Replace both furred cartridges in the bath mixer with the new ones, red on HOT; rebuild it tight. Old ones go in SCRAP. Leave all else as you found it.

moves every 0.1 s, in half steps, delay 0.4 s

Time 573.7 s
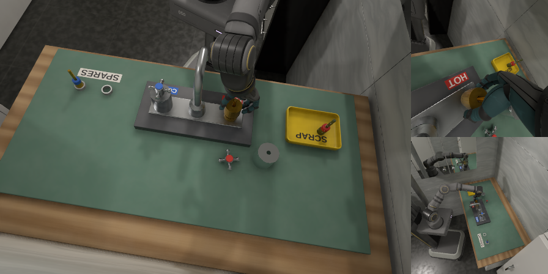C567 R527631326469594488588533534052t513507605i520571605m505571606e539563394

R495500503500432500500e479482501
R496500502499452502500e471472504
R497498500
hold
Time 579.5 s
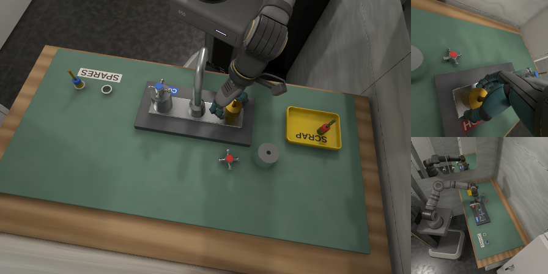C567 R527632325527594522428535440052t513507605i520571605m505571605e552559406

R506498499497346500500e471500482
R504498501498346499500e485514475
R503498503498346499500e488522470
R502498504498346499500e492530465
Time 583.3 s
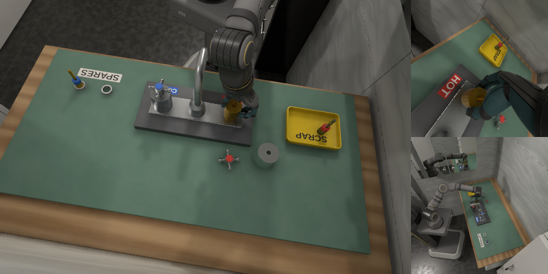C567 R527632325470594516583534457039t511513604i520565605m505566605e545562399

R492498501502652501500
R492498504502652501500
R493498505502652501500
R493498505502654501500e526544500
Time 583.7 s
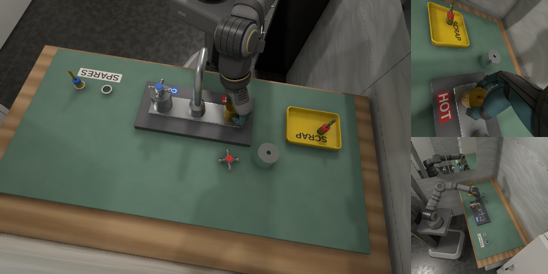C567 R527632325493594534521534408039t512514604i520565605m505566605e554564404

R495500506502654501500e509528492
R497498507502654501500e495518483
R497500507503654500500t505520496e483510476
R498500509503654500500e475510467
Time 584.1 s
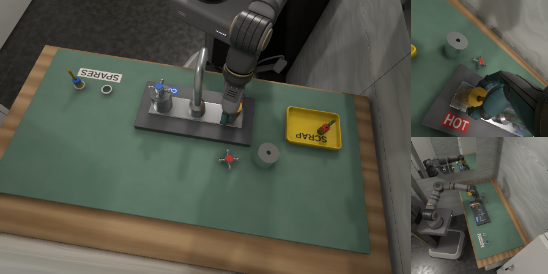C567 R527632325521594527445534424039t512514604i520565605m505566605e561572406

R499500507501654498500e467502465
R501500508501652498500
R502498507501642498500e458496463
R502498504501624498500
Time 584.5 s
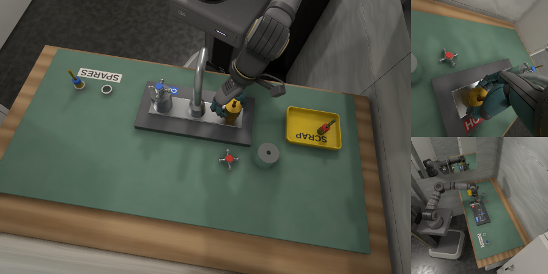C567 R527632326534594502406534493039t512514604i520565605m505566605e560575403

R500498503501584498500
hold
hold
Rt503517496i499490499m499490498
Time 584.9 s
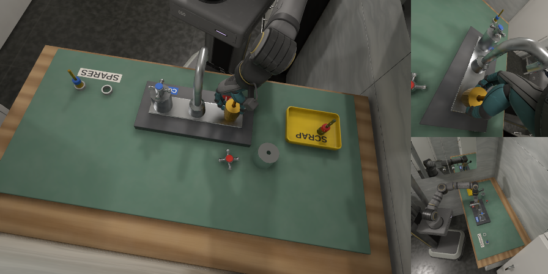C567 R527632326524594476432534565039t513514605i520566605m505566605e554575397

R497498500498502499500t503519496i499489499m499489498
Rt503520496
hold
hold
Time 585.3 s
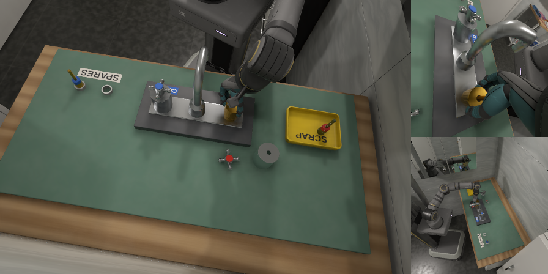C567 R527632326517594471452534581039t513514605i520565605m505566605e552575396

R497498500498494499500t501511498i499494499m500495499
R497498500498484499500t500501500i500500499m501500500
R496498499498454499500t500499500i500501500m500501500
R494498498498422499500t500499500i500501500m500502500
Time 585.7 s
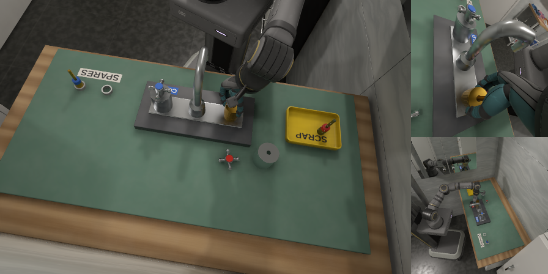C567 R527632326517594471452534581039t513514605i520565605m504565605e552575396

R494498495498388499500t500498500i500502501m500503500
R495500493500366500500t500498500i500503500m500503500
R497500495500352500500t499495500i500504500m500504500e514456537
R498498493500348500500t499496500i500502500m501503500
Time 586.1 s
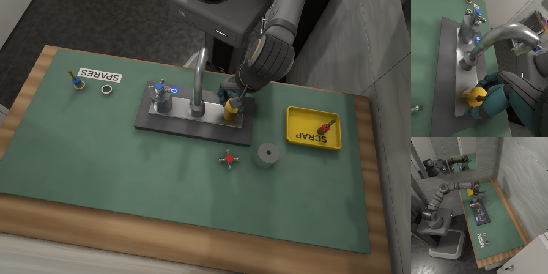C567 R526632326523594475437534570043t514512605i520567605m504567605e554574397

R499498494500346500500t499498500i500501500
R501500496499346502500
R501500496499348502500
R504498495499348502500
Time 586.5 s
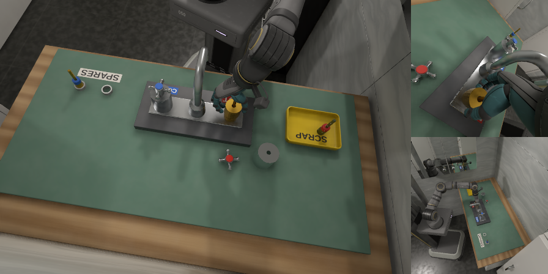C567 R526632325535594498406535505051t513508605i520571605m505571605e556568403

R504498495499348502500
R505498497500346500500
R504498498500346500500e440468488
R506496499498346499500e460490480
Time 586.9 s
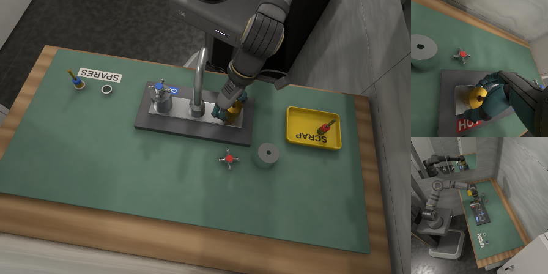C567 R527632326524594525435535432051t513507605i520571605m505571605e551558406

R504496501498348499500e479510475
R505498504498346499500e487522471
R503500505498346499500e491530467
R502500507498346499500e495536465
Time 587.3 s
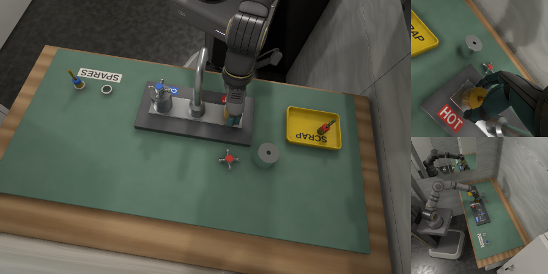C567 R527632325497594535509535407051t513507605i520571605m505571605e542552405

R502498507498346499500
R499498507498346499500e495540465
R497500507500346500500
R497500507500348500500e501542473
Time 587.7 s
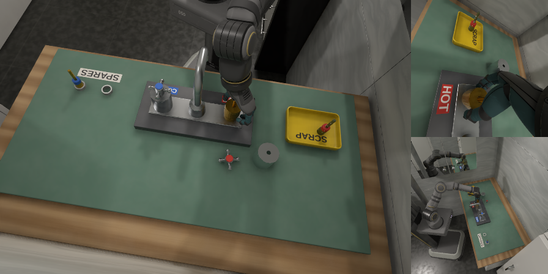C567 R527632326472594520577535446051t513507605i520571605m505571605e540556400

R497500507500348500500e502534478
R495498506501352498500
R493498505501376498500
R495498503500404500500
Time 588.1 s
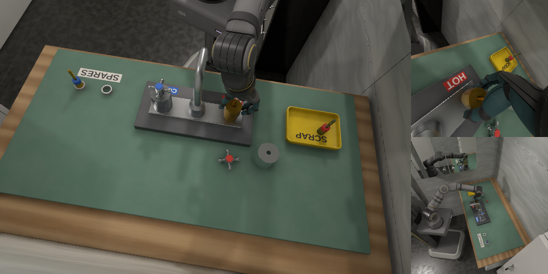C567 R527632326467594491591535524051t513507605i520571605m505571605e539562395

R495502503500426500500e492494501
R496500502500442500500e472478500
R496498502500462500500
R497496500
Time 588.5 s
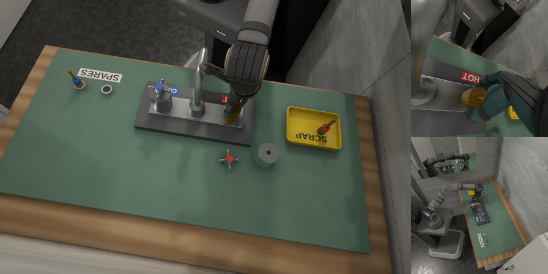C567 R527632326482594471551534579051t513507605i520571605m505571605e539566393

hold
hold
hold
R499498502500504500500t500502500i500499500m500498500
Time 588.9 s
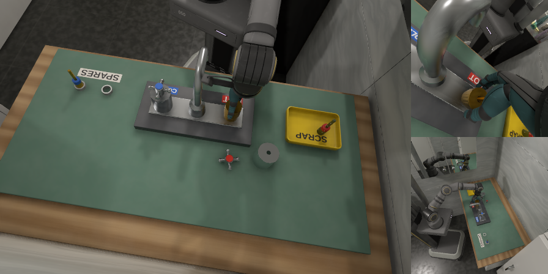C567 R527632326490594468529534589051t513507605i520571605m505571605e536563393

R499498502500506500500t500507500i500493500m500493500
R500500500500508500500t500512500i500488500m500488500
R498500499500514500500t500502500i500499500m500499500e508508499
R500500500500542500500t500507499i499499499m500498499e514512499
R503500497500576500500t501515497i499495499m500494498
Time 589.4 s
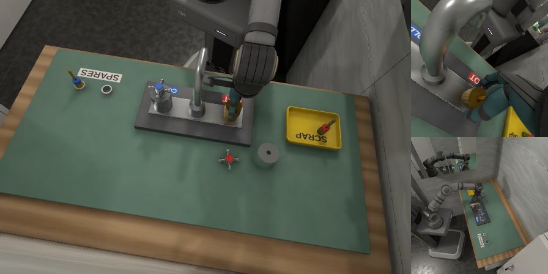C567 R527632326489594468529534589050t513508605i520570605m505570605e536563393

R503500497498612499500t502520496i499491499m500491498
R503500497498634499500e516500508
R501500496500646500500t503520496i499489499m499489498
R501500493500652500500t504520496i499489498
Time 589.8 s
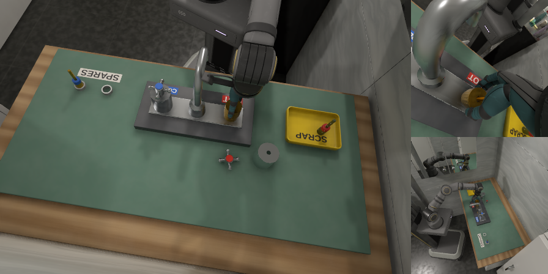C567 R527632326485594469541534585041t512512605i520566605m505566605e537564393

R501500493500654500500
R498500493499654502500
R497500495499654502500
R494500495499654502500t505521495
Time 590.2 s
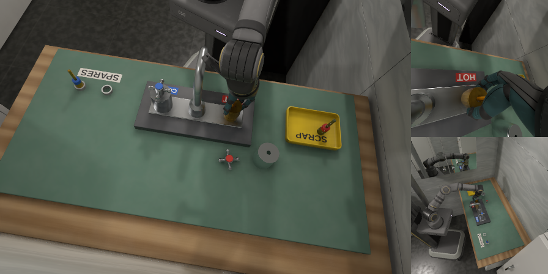C567 R527632326468594488587534536039t511514604i520565605m505566605e540564394

R493500497500654500500
R493500497500654500500
R491500498502654501500
R493500499502654501500
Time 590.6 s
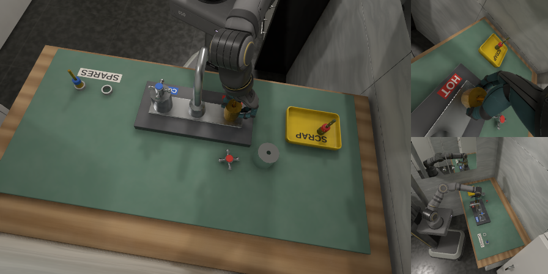C567 R527632325472594519578534448039t511513604i520565605m505565605e545561399

R493500502502652501500
R493500502502652501500
R493500505502652501500
R493500505502654501500e527546501
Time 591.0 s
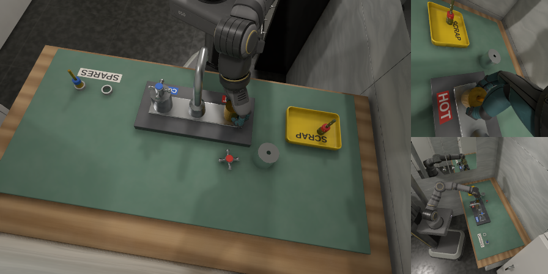C567 R527632325497594534511534407039t512514604i520565605m505565605e553564404

R495500506502654501500e509530492
R497500507503654500500e495518483
R497500507503654500500t507520496i498489498m500489497e483508476
R498500509503656500500e477512468
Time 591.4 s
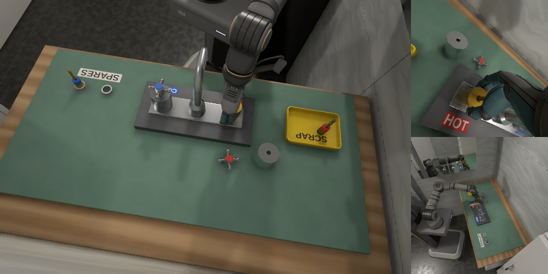C567 R526632325521594527445534424039t512514604i520565605m505565605e561572406

R499502507503656500500t512520496e468508463
R501502508503654500500t515520496m499488496e462506458
R502502510503644497500e458496460
R502500507503626497500e459498464
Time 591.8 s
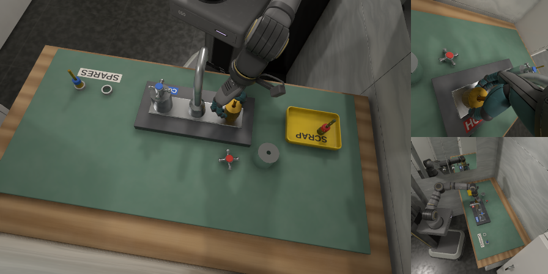C567 R527632326534594502406534492038t506515604i521565605m505566605e560574403

R502498507503586497500
R503498505503548497500
R503498505t503520496i497491499m500488498
hold
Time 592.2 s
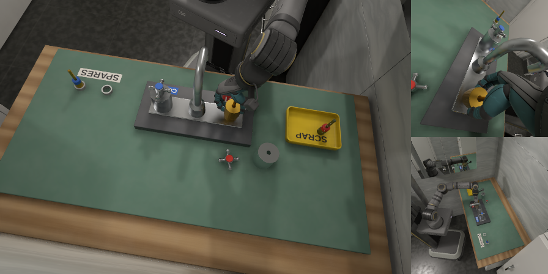C567 R526632325524594476431534564039t512514604i521564605m505567605e554575397

hold
hold
R500500503500496497500t502511498i499496499m500494499
R502500501500484497500t500501500i501500500m499500500
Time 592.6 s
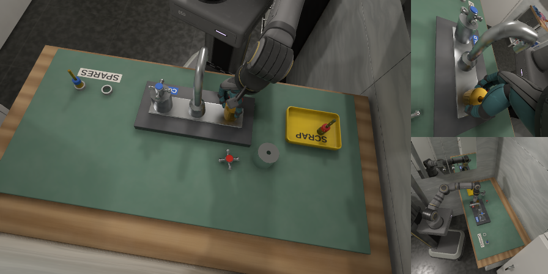C567 R526632326516594471452533581038t515514604i521564605m506566605e552575396

R500500500498456496500t500499500i500501500m500501500
R498500499498426496500t500499500i500502500m500502500
R497500497498396499500t500499500i499502500m500502500
R495498496500376500500t499498500i500502500m500503500
